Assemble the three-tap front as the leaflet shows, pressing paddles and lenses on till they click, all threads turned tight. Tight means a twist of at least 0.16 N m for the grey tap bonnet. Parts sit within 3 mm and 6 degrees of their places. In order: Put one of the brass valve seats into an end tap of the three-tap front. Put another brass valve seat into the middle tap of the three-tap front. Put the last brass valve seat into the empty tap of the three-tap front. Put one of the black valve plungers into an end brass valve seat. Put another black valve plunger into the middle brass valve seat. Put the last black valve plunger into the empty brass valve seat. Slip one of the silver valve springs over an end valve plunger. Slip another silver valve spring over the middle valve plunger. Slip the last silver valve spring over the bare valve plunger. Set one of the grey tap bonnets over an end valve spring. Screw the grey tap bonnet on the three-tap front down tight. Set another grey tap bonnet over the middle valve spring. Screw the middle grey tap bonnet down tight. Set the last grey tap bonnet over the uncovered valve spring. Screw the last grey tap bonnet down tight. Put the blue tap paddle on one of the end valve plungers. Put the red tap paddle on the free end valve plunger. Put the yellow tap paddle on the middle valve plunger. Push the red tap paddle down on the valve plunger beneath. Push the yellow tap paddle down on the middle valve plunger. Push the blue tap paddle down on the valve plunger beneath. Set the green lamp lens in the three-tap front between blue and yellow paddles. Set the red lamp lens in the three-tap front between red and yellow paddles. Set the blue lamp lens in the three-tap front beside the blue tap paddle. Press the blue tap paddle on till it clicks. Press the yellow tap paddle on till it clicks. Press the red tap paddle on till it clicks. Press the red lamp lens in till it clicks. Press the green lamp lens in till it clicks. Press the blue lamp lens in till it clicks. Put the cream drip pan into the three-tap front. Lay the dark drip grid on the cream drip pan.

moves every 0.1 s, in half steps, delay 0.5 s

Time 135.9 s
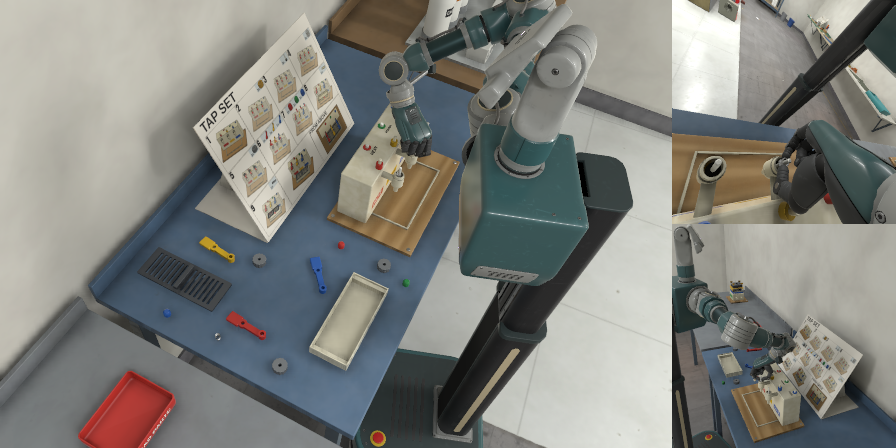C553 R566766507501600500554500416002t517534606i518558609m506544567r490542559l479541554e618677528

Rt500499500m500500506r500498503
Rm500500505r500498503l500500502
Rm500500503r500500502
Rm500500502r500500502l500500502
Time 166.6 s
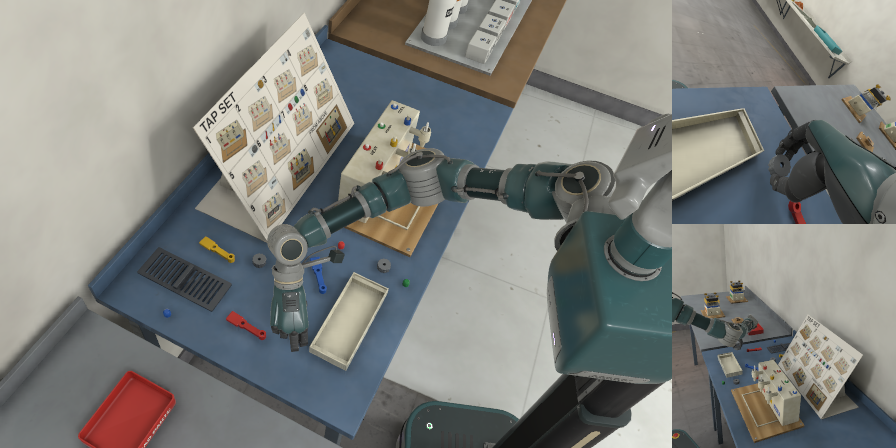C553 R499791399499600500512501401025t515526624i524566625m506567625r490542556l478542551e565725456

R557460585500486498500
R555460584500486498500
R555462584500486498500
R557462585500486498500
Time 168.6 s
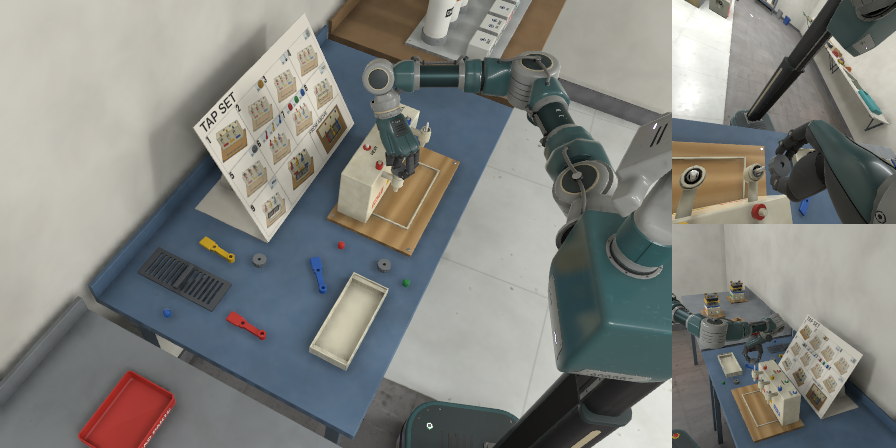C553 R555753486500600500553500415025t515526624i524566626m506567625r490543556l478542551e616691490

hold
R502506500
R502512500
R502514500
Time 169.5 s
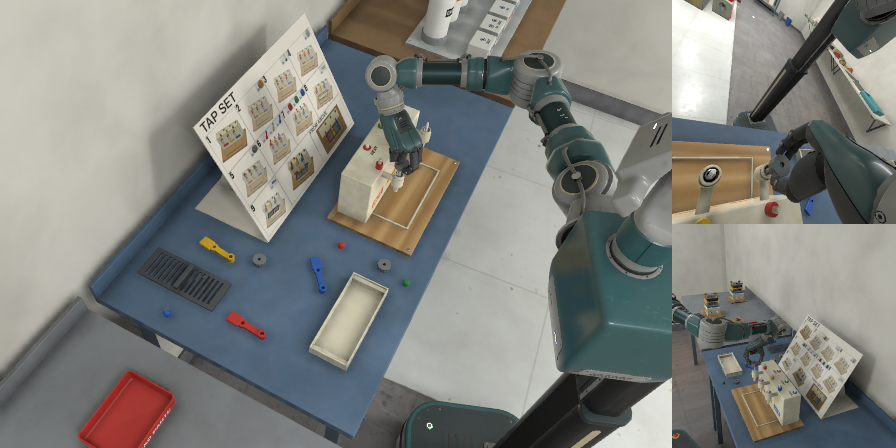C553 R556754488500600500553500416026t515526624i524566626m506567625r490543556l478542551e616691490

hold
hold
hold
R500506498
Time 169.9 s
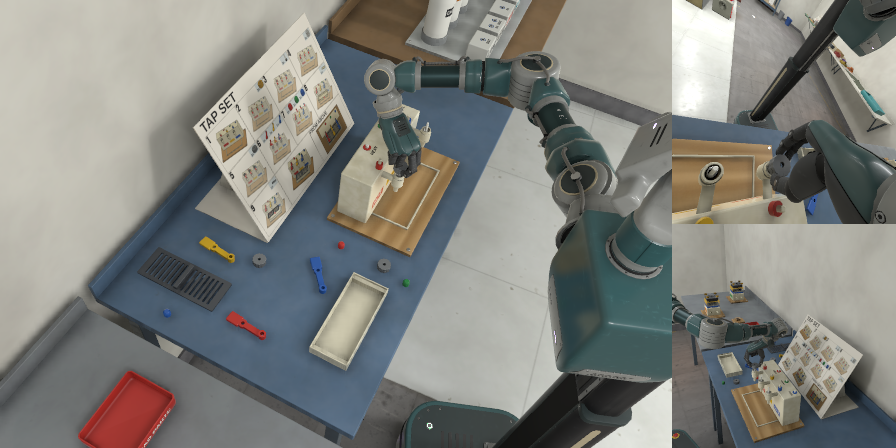C553 R556757488500600500553500415026t515526624i524566626m506567625r490543556l478542551e615692490

R500512498
R503514497
R503510497
R503506497
R502504498500506500500
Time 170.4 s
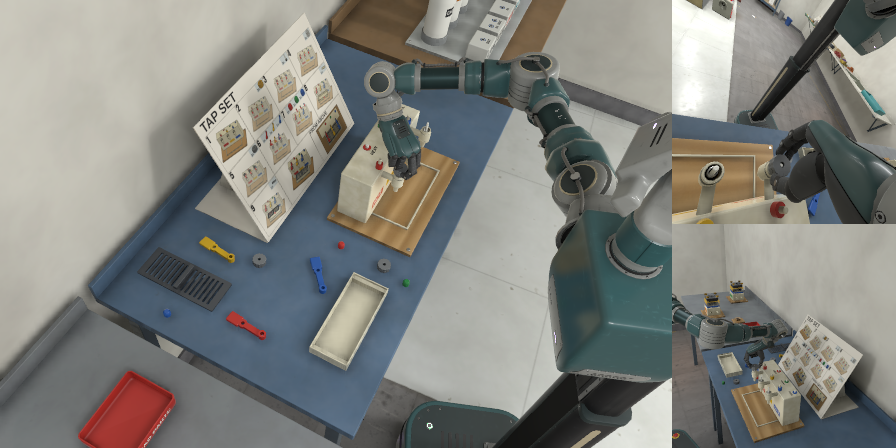C553 R556758488500600500553500415026t515526624i524566626m506567625r490543556l478542551e615693490

R503502497502544500500
R503502497502584500500t502516496i499491497
R503500497500604500500t503519495i499490497m499493498
R502502498500608502500t503521494m499492497
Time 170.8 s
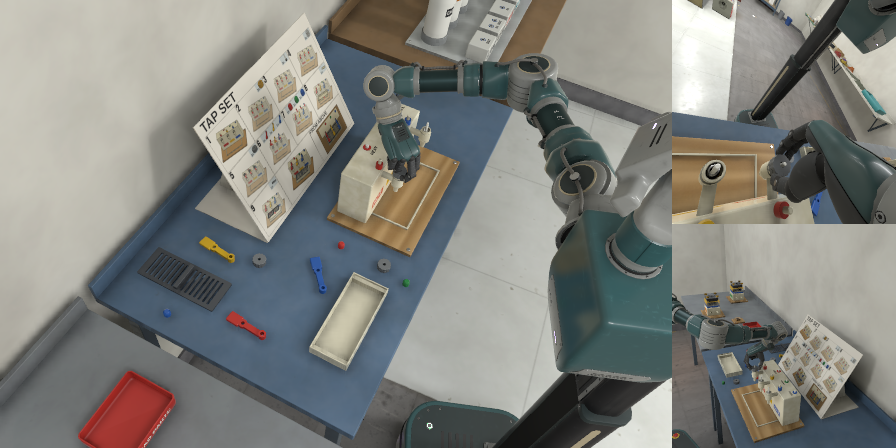C553 R556761488500600500553500415026t515526624i524566626m506567625r490543556l478542551e615693489

R502502498502610502500t504522494i498490497e567432495
R503500497502610500500
R500500498500610502500
R502502498500608502500
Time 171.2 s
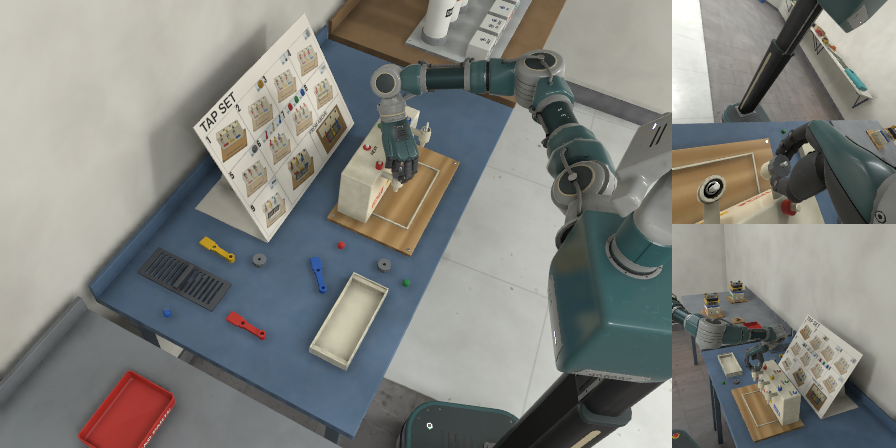C553 R556762488500600501517501401026t514525624i524565625m506567625r490543556l478542551e623687490

R502500498500598500500
R502502498502586500500
R502502498502570500500t502512497i499493498m500494498
R502500498500542500500t500502500i500498500m500499500
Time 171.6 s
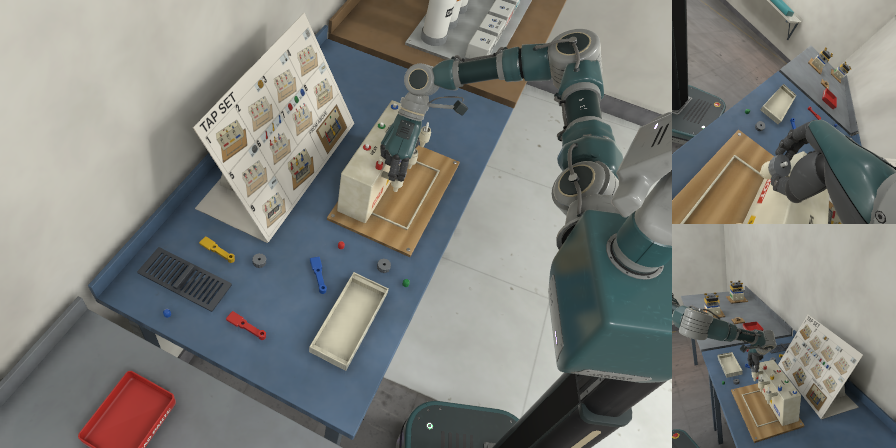C553 R556762488500600501450501413025t514526624i524565625m505566625r490543556l478542551e633676489

R500500498500516500500t500499500i500501500m500501500
R500500498500500500500t500498500m500501500
R503500497502492500500t501498500i500502500m500502500
R503500497502488500500t500498500i500502500m500502500
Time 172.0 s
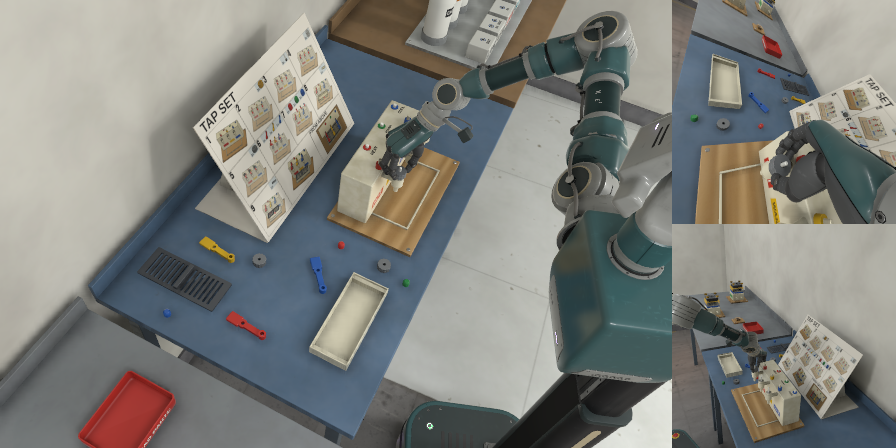C553 R556762488500600500406500466025t515526624i524566625m505567625r490543556l478542551e640663485

R500500498500472500500t500496500i499506500m500505500r500498502l500499502
R500500498500438500500t500497500m501505500r500498504l501498503e501552513
R500498498500408500500m501504500r501497504l501498505
R498498498500394500500i500501500m501500500r500499506l500499504
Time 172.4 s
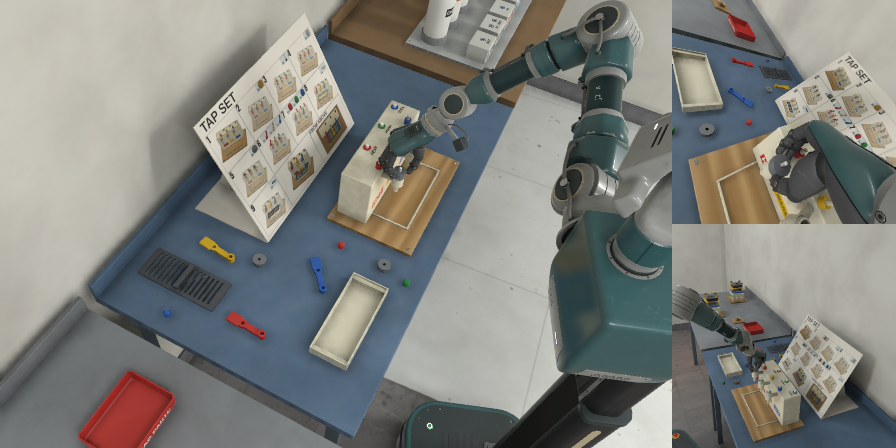C553 R556762488500600500402500483029t514524624i524568626m505569625r490543556l478542551e639659484

R498498498500392500500i500499500l500500502
R498498498500390498500l500500502
R501498496500390498500r500500502
R502500498500390498500r500500502l501500502
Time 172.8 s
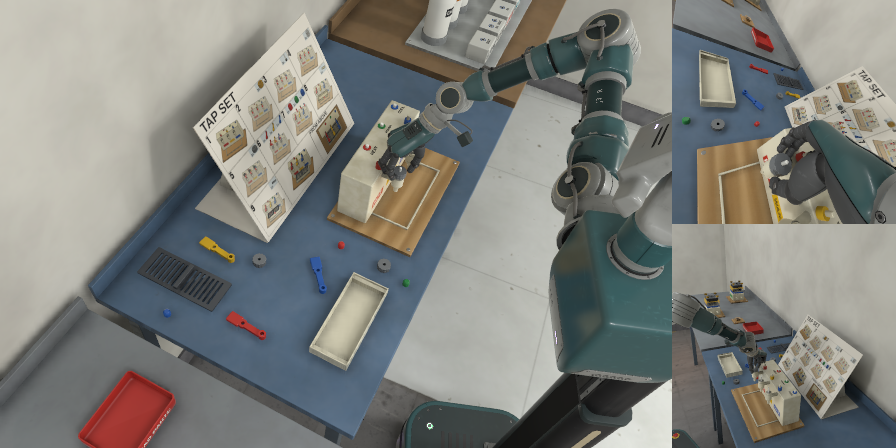C553 R556762488500600501408500460037t515521624i524573626m506574625r490541558l478541553e641665485

R502500498500390498500
R500500498500390498500
R500498498502392498500l500500501
R500498498502392498500
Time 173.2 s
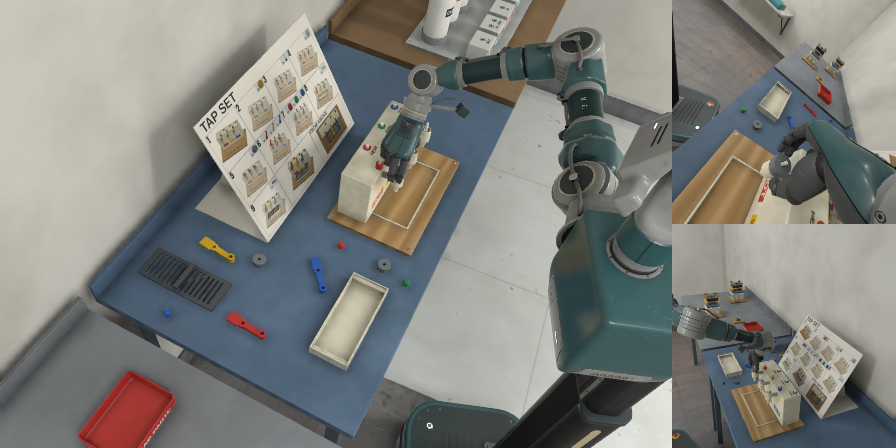C553 R556762488499600501473500404038t515520624i523573626m507574625r490540564l478539557e628682490

R500498498502402498500t500504500i500495500m500496500
R502500498502438498500t500505500i500494500m500495500
R502500498502474498500t500505500i500494500m500495500e488498499
R502500498500496498500t500501500i500494500m500495500
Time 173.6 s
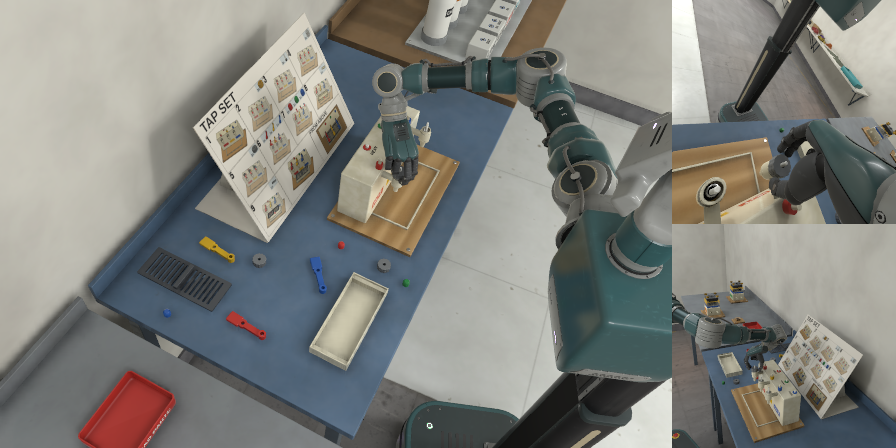C553 R556762488499600500541500409038t515520624i523573626m507574625r490540566l479539559e617691490

R502498498500504500500t501500500i500499500m500495500
R503500497500508500500t501503499i500497499m500499500
R500500498502520500500t501512497i499494498m499497498r500500499l501500499
R500500498502556500500t502521495i499490497m499493497r500500497l501500497
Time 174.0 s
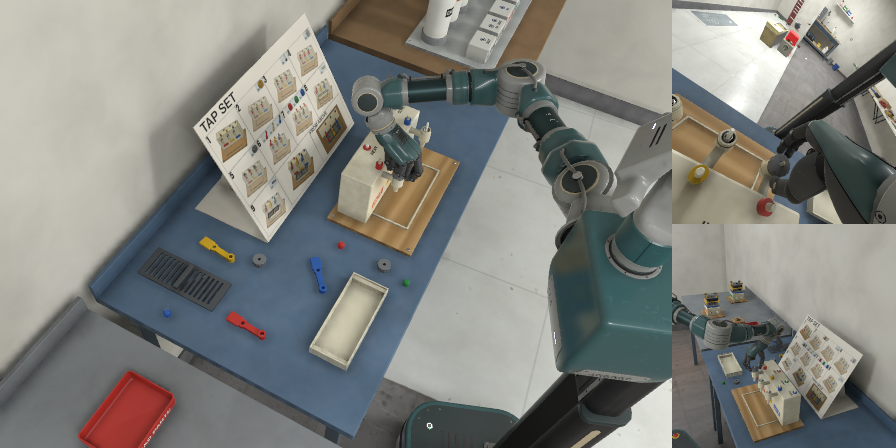C553 R556762488500600500588500453032t515523624i523569626m507570625r490540566l478539559e609696489

R503500497502588502500t502523494i499489497m499490496
R503500497500606502500t502517496i499491498m500492498r500500497l501500497
R503500497500612502500t502516496r500500497l501500498
R503500497500614502500t503518495i498491497m500492497l500500498
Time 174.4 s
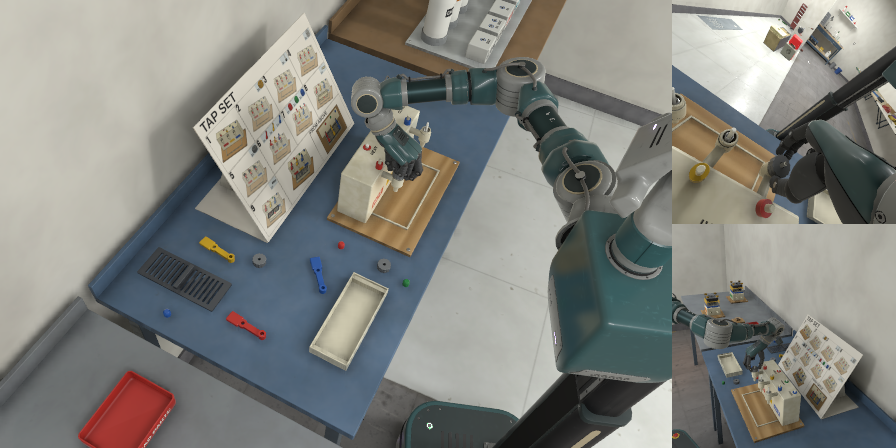C553 R556762488501600500587500451029t515523624i524567626m507567626r490540566l478539559e609695489

R503500497502614502500t503521494i498489497m499490496r500500497l500500498
R503502497502612500500l500500498
R503502497500612502500r500501497l500501498
R503502497500614502500t504521494m500491497l500501498
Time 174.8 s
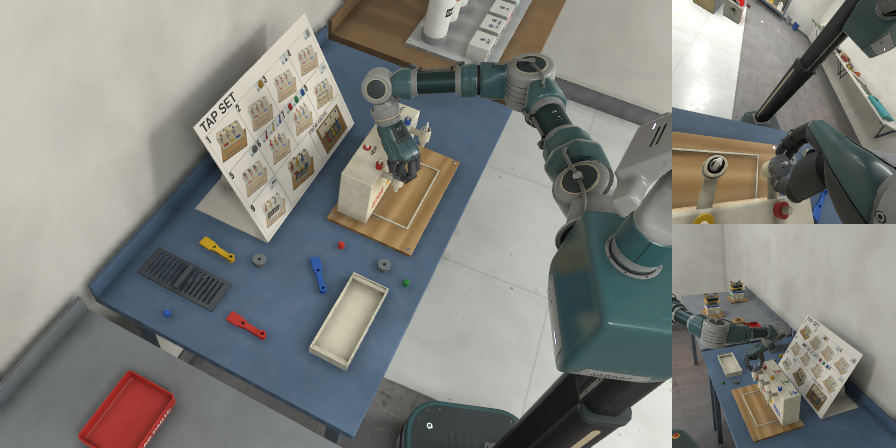C553 R556762488500600501550500413026t514526624i524565625m506567625r490540563l479540556e615692490

R503502497502610500500
R502502498502596500500r500501498l500501499
R502502498502584500500
R502502498502568500500
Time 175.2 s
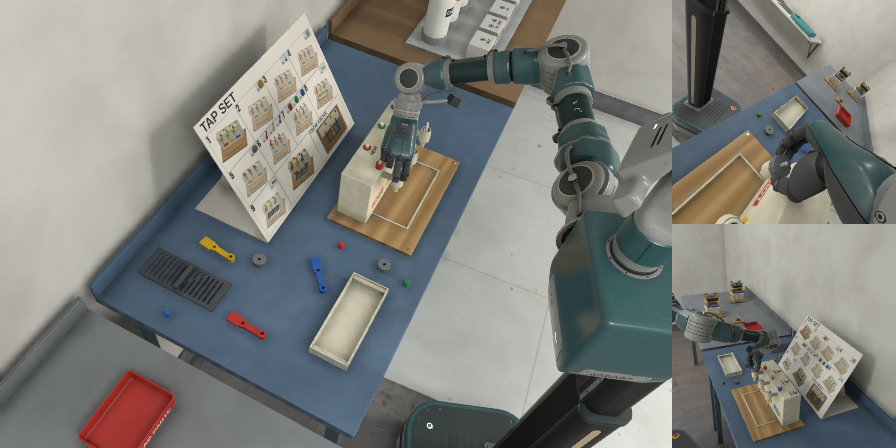C553 R556762488501600501470501405026t514526624i524565625m506567625r490540559l479540554e629680489

R503502497502536500500r500502499l500501499
hold
hold
R503502497500502500500t503518495i498491497m500492497
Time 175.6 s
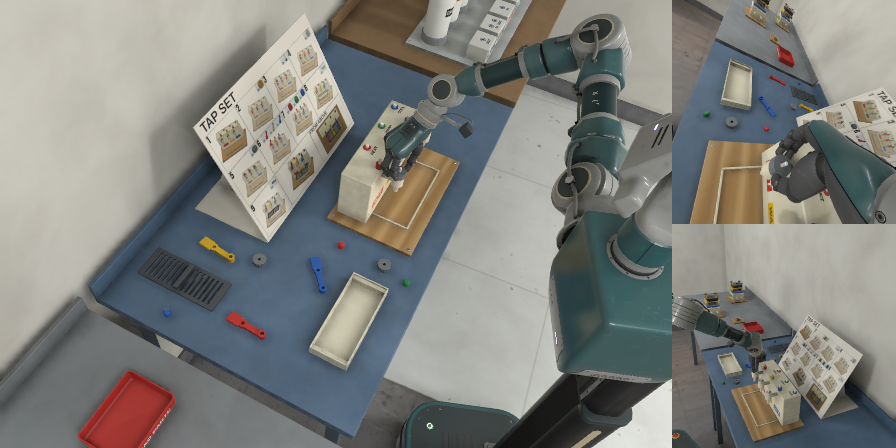C553 R556762488500600500411500454025t514526624i524565625m506567625r490541557l478541552e639666485

R501502496500506500500t501507498i499496499m500497499
R501502496500502498500t500499500i500501500m500501500
R501500496502494498500t500499500
R500500498502488500500t500499500i500501500m500501500
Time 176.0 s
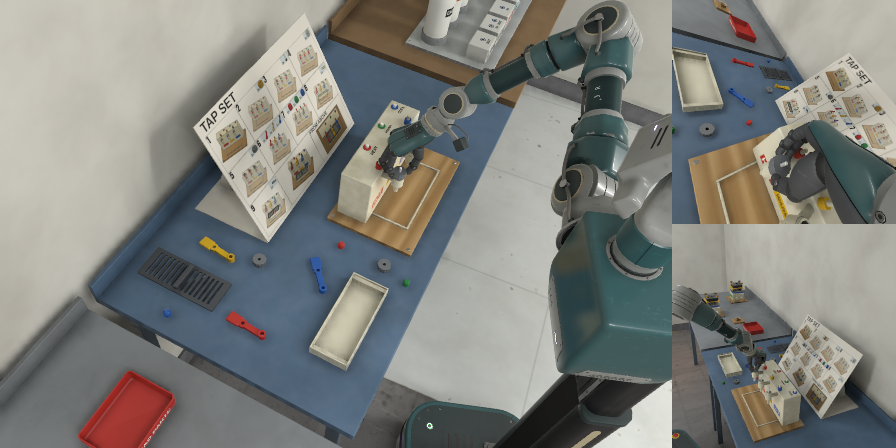C553 R556762488499600500401499484025t515526624i524566626m506567625r490543556l478542551e639658484

R502500498500478500500t500498500i500502500m500502500
R503500497500450498500t500496500i500505500m500505500r500499501l500500501
R501500496500422498500i500506499m500505500r500498503l501498503
R499500496500404500500t500498500m500504500r500497504l501498505
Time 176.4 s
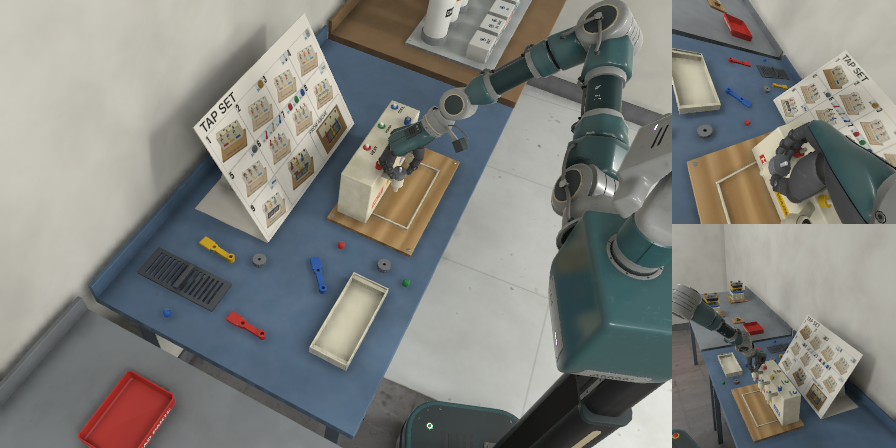C553 R556762488499600500401499486028t514525624i524567626m507568625r490543556l478542551e638658484

R498500498500396500500i500502500m500501500r500499506l501497504
R498498498500390500500i499500500m500499500r500499504l500499504
R500498498500390498500l500499504
R502498498500390498500i500499500r500500502l500500503
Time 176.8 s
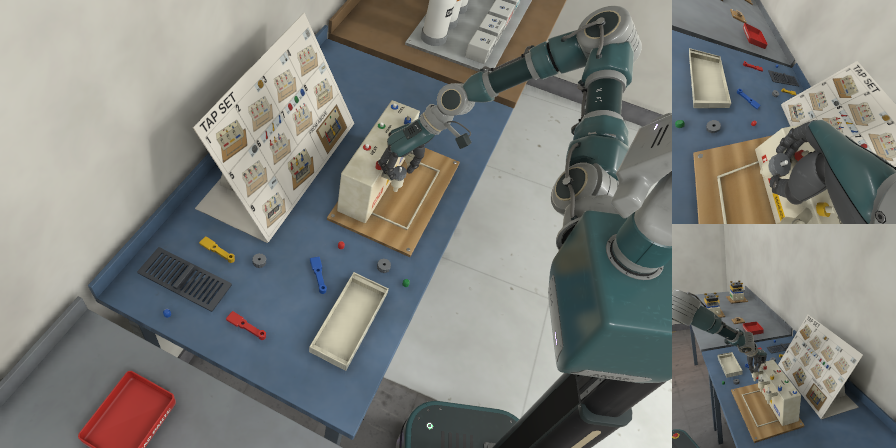C553 R556762488500600501406500467034t515522624i524571626m507571625r490543556l478542551e641663485

R503500497500390498500r500500502
R503500497500390498500r500500502
R500498498500392498500r500500502l501500501
R500498498500392498500
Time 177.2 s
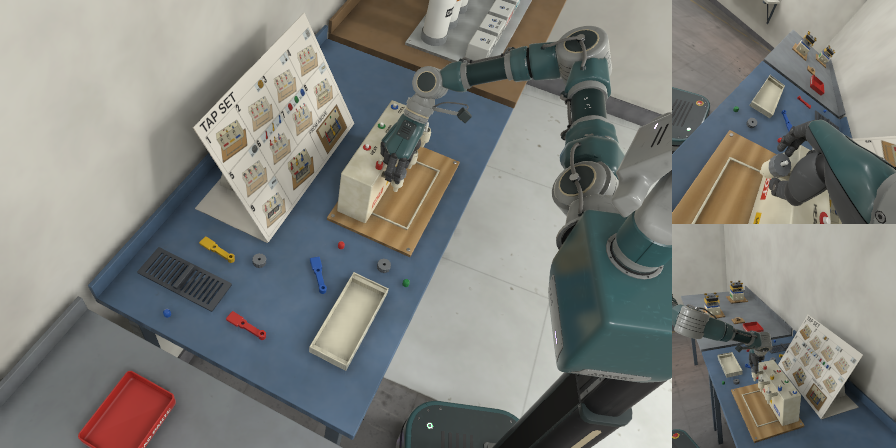C553 R556762488499600501452500412039t515520624i524574625m507574625r490540562l479539556e633677489

R502500498502392498500t500501500i500499500
R503500497502420498500t500505500i500495500m500496500
R503498497502458498500
Rt500504500i500495500m500496500
